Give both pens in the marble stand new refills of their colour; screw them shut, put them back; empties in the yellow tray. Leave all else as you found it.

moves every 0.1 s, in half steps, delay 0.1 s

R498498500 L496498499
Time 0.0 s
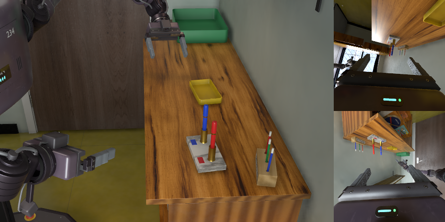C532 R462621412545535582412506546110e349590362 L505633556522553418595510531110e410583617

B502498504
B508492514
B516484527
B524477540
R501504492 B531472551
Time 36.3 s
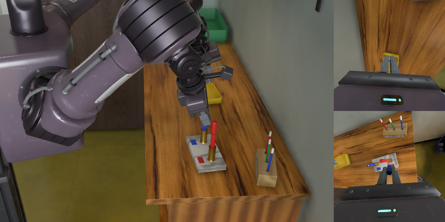C532 R529638462532591525501526404013e498542377 L540652545528593522405530493005e454572564

L510556603557524536500e576516429
L507550580546518530500
L503540553531514523500
L500528524516508513500
L497518506
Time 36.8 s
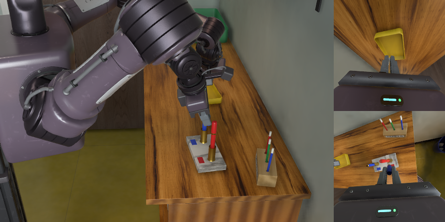C532 R530638462532591525501526404013e498542377 L542664568510582556401501517005e470575548

hold
L498502498500500500500
hold
hold
L496510497500498500500
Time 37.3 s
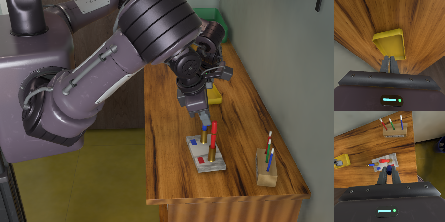C532 R529638462532591525501527404013e498542377 L542666568510581557402500518005e472577547

L494522497
L494538497500496500500
L496548497
L496546497500498500500
L496534497
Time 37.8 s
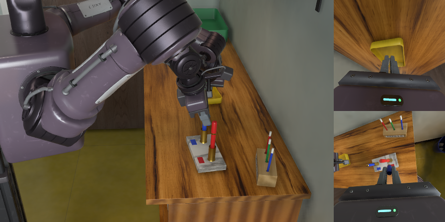C532 R529638462532591525501527404013e498542377 L542675568508581558401500515005e474582546

L496520497
L498512500500500498511
hold
hold
hold
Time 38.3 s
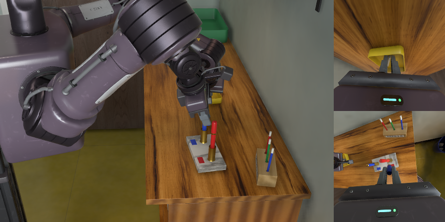C532 R529638462532591525501527404013e498542377 L542680568509581558401500515016e475585545

hold
hold
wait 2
L496498501
hold
hold
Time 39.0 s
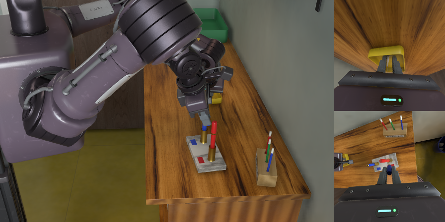C532 R529638462532591525501527404013e498542377 L542680568509581558401500515016e475585545

hold
L498484500
L498470498
L499450494498498500500
L500436486494496497503
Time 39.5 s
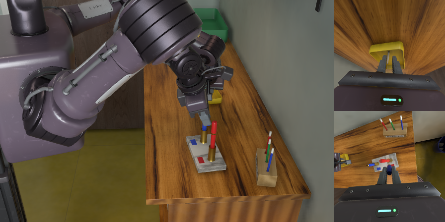C532 R529638462532591525501526404013e498542377 L542675568509581558401500514016e474583546

L508436463489492490500
L515448434482488485500e497470491
L522462404475482478500
L529474385470478475500
L530480379466476474500e510482475
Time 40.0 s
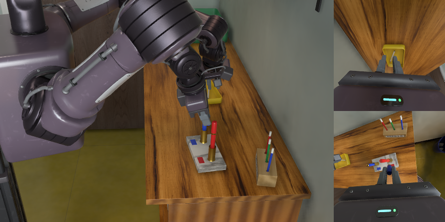C532 R529638462532591525501527404013e498542377 L547661547516589542402518499019e472575545

L530480377463476476500e509470467
L530476375463474478500e510486473
L528478375463474480500
L530480377460474483500
L530480377460474485500
